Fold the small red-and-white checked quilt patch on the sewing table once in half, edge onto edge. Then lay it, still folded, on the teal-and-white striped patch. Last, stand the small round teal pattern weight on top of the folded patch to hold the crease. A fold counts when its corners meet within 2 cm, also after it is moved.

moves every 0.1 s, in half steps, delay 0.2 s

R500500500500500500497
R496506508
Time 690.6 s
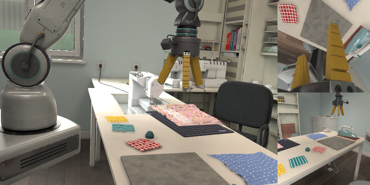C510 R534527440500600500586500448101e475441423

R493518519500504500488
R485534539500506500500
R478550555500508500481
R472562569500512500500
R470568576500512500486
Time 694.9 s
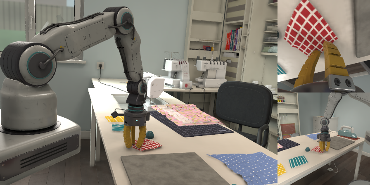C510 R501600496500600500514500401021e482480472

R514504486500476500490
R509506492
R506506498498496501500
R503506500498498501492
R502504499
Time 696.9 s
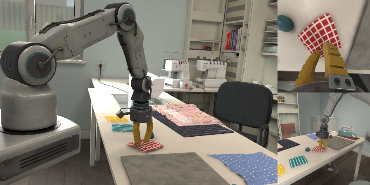C510 R509595498506600507553502416017e483477469

R522494523507466486500
R521496522504466486500
R521496522504466486500
R521496522506466485500
R521494522504466483500
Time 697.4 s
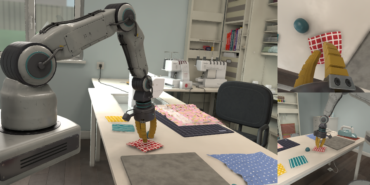C510 R515593504514598516578499437017e483477469

R521494522503466485500
R522494523501466483503
R521496522501468483500
R517496517503474485500
R511496509501486492500
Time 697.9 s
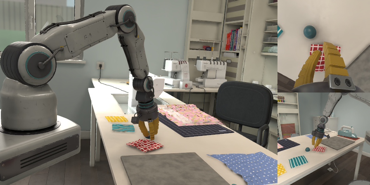C510 R520592510522595524593488465017e484478469

R504498502500494497500
hold
hold
hold
hold
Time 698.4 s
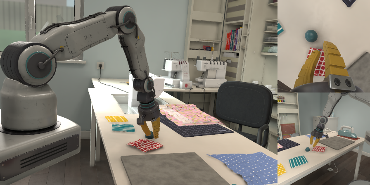C510 R523592513525593528596481477022e484479469

R500510497
R500520494500502500500
R500526494
R502524496
R500520497
R502516499500500500490
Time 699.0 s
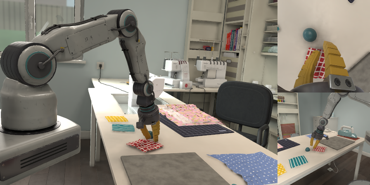C510 R523596512525593528595481477022e485481470

R500508500
R497504497500500500490
R496506495500500500490
R496504495500500500493
hold
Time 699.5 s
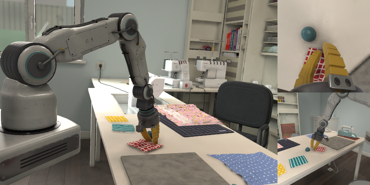C510 R522599512525593528595481477012e486484471

hold
hold
R502500499500500500504
R502492499
R502482499500500500514
R494480492503500497500
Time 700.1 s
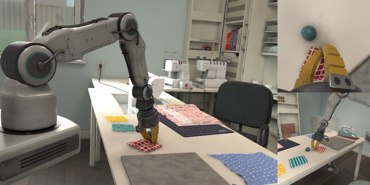C510 R522599511525593528595481477006e485484471

R484484485506500495523
R479492478508500494500
R479494478508500494515
R479498478506500495500
R483498483506500495500
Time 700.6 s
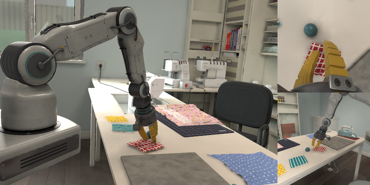C510 R519595509528591531595479476030e484479469

R491498489
hold
hold
hold
R505502503494502508496
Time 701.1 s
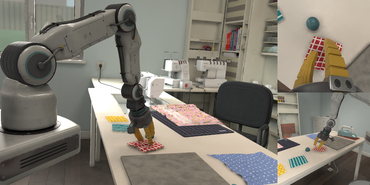C510 R516594505531588535594477475038e483477469

R511504507486504514500
R516504510481506521500
R518502509480508522489
R519502510478508524500
R516504510478508524490
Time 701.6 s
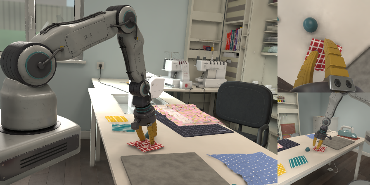C510 R518595507522595524595485474034e484478469

R516502510477508522500
R516504507478508521497
R512510505485506516500
R507516502491504511500
R503518500
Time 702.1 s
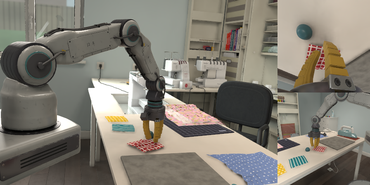C510 R523596510503600503595498468022e487489471

R498518501498498501494
R491512508500486500500
R485506513500476500491
R486506509500480500500
R491506502
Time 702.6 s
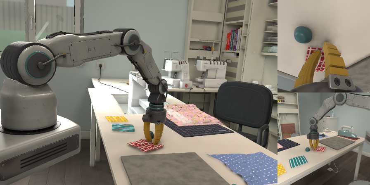C510 R523600511500600500596500473016e488496473

R495504497500498500496
R497504497
hold
hold
hold
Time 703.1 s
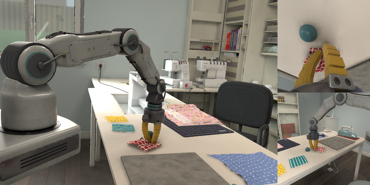C510 R521600512500600500598500479007e487496474

R499490498500500500505
R499478498503500497512
R496474495511500491500
R491482489520500483519
R487490485523500478500
R487494485525500477514
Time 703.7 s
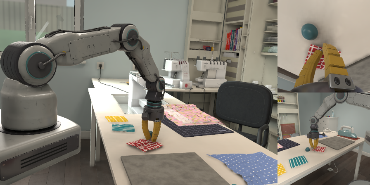C510 R521597511503600503598498479009e487491473

R487496485526500475500
R488496486526500475503
R490496488523500478500
R491496489519500482500
R495496494512500490500
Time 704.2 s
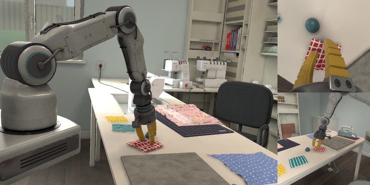C510 R517595507523594526596482477038e484478469

hold
hold
hold
hold
R502508499
R502514499
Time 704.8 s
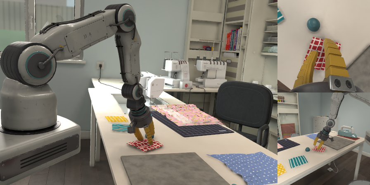C510 R516594506531588535594477475038e483477469

R502516499
R499514498502500499489
R497510497
R496506495500500500490
R496508495
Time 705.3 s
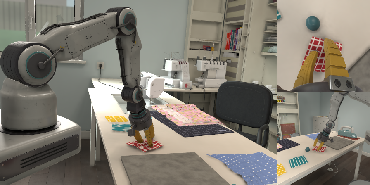C510 R516597506531588535594476475038e484480470

R496508495498500501490
R497508497498500501490
R497508497498500501490
R497508497500500500490
R499506498500500500490
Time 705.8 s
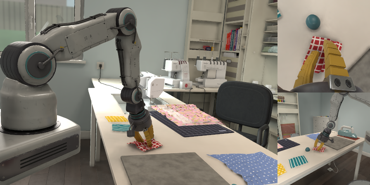C510 R516598505531588535594476475029e484480470

hold
hold
R499504498500500500491
hold
R500504500500500500505
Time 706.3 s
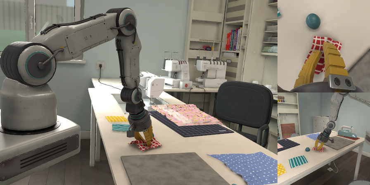C510 R515598505531588535594477475016e484480470

hold
hold
R500504497
R499504496500500500495
R496506495500500500493
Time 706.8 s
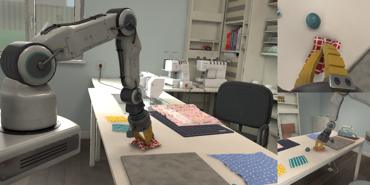C510 R515598505531588535594476475011e484481470

R496508495498500501491
R496508495498500501491
R499508498500500500494
R499506498500500500495
R499504498500500500495
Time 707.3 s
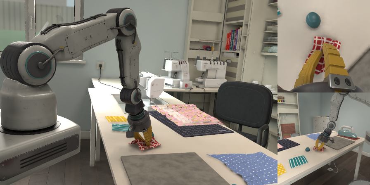C510 R515598504531588535594476475010e484481470

R500490500
R500470500
R500452500500498500500
R499446498499496498500
R500448500499488493500
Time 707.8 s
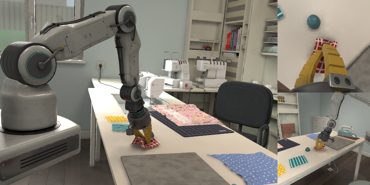C510 R515594504531588535594476475004e483478469

R499458498497478487500
R500474500496472483500
R499488498494470481500
R500494500495468478500
R498498501495468478500
